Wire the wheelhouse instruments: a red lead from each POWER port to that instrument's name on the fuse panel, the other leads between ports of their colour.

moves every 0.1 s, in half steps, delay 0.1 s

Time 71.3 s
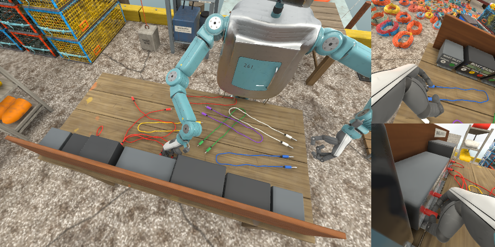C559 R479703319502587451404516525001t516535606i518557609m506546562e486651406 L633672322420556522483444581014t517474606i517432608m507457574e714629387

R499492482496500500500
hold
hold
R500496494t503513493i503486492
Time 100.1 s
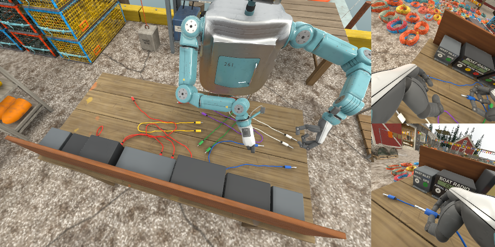C559 R570690334545589492483500401002t518534606i518557608m507545563e490663398 L612672335418556513474444579014t517474606i517432608m507457574e686629409

B490436476
B490438476
B491443478
B492448480
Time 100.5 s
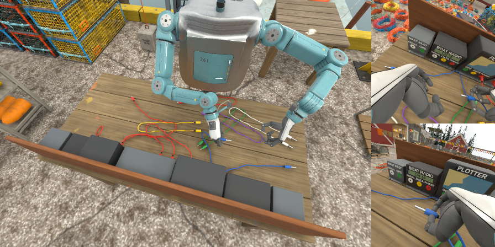C559 R530690343544589488475500403002t518534606i519557608m507545563e459663412 L572672341420556520480444580014t517474606i517432608m507457574e655629409

B494455483
B495463486
B496472489
B497482493
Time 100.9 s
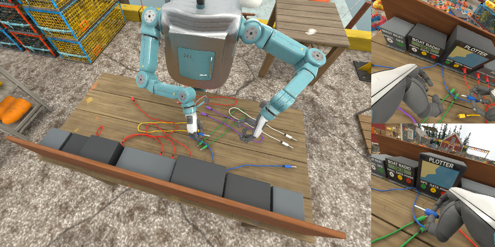C559 R510690349544589486471500404002t518534606i519557608m507545563e440663421 L552672345421556523484444581014t517474606i517432608m507457574e636629410

B499492497
hold
R502500498
hold
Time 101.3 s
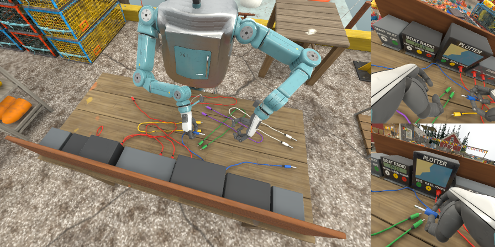C559 R510690349543589486471500404002t518534606i519557608m507545563e438663423 L551672345421556523484444581014t517474606i517432608m507457574e634629410

hold
hold
hold
R476500503504510500500
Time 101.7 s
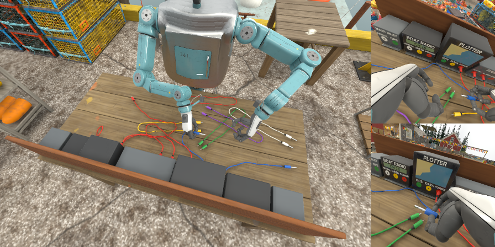C559 R509690349543589486470500405002t518534606i519557608m507545563e438663423 L551672345421556523484444581014t517474606i517432608m507457574e634629410

R448498510508522498500
R415496515512536494500
R389496520516548493500e457510527
R377496522518552493500t502511494e451506528
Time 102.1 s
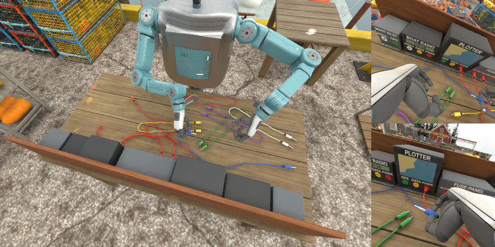C559 R493689352543589483449509415002t518534606i519557608m507545563e431665427 L551672345421556523484444581014t517474606i517432608m507457574e634629410

R375498522520554491500t502514492i503486491e455506530
R375498522518554489500t502516491i503484490e457506535
R375500522516554487500t502519489i504483488e457504537
R375500522514554486500t503521487i504481486e457502537
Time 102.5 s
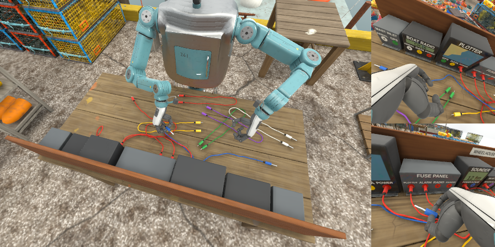C559 R467688356543587478422524443001t518534606i519556608m507545563e421667435 L551672345421556523484444581014t517474606i517432608m507457574e634629410

R375502522513552484500t503523485i504479484
R377502522511552484500
R377504522511552482500t503519488i504482487
R377510522509552482500t502515491i503485490m500500499
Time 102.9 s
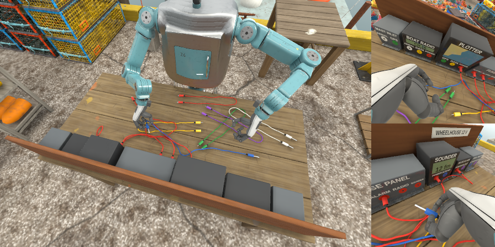C559 R437689361544584467410540483001t518535606i519557608m507545563e413667443 L551672345421556523484444581014t517474606i517432608m507457574e634629410

R377520522505552482500t502511494i502488493e467498543
R379526520503552482500t501512493
R383528518501550482500t502515492i503486491
R400534505499542484500t502517490i503483489m500500501
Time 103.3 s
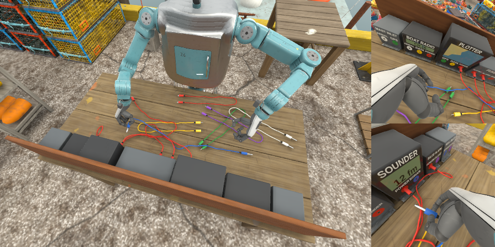C559 R411694365540578452417553516001t518535606i519557608m507545562e408667452 L551672345421556523484444581014t517474606i517432608m507457574e634629410

R420542487498530490500t502519488i503481487
R447540464500516496500t503521486i505480485
R470532451500506500500t503522485i505479484
R485520455
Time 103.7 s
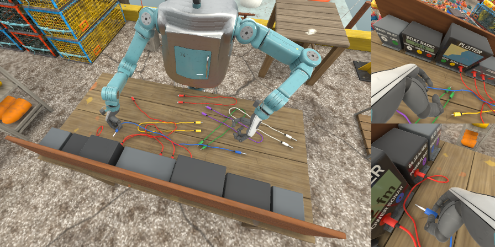C559 R401702357538576448421556525001t519535606i519557608m507545563e409666448 L551672345421556523484444581014t517474606i517432608m507457574e634629410

R493508468
R497500484t502521487i505480486
R498500494t502517490i504483489m500500499
Rt501513493i503487492m500501498
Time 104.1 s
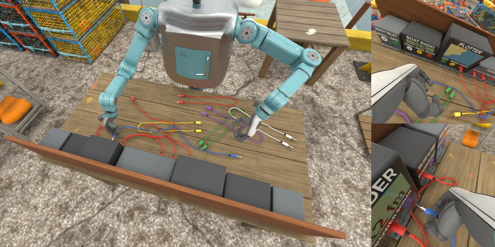C559 R400703354538577448421556525001t519535606i519557608m507545562e410665444 L551672345421556523484444581014t517474606i517432608m507457574e634629410

Rt500509495i502490494
Rm499500500
R500498498502498498500m500499501
R498498494504496498500
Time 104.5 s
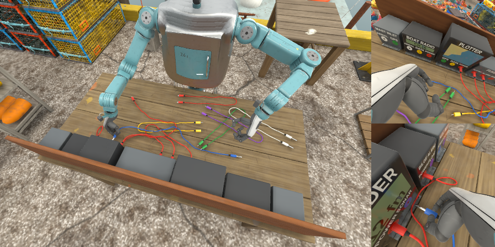C559 R400702353538577449421556524001t518534606i518557608m506545562e410665444 L551672345421556523484444581014t517474606i517432608m507457574e634629410

R496498490506492498500
R496500486510490496500
R497500484508490496500
R496500488
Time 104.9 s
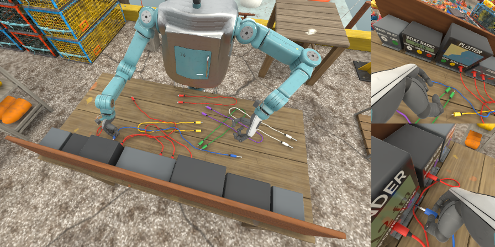C559 R400703351543579456420556522001t518534606i518557608m507545562e410662439 L551672345421556523484444581014t517474606i517432608m507457574e634629410

R498500494
hold
hold
R498498498
R494496496
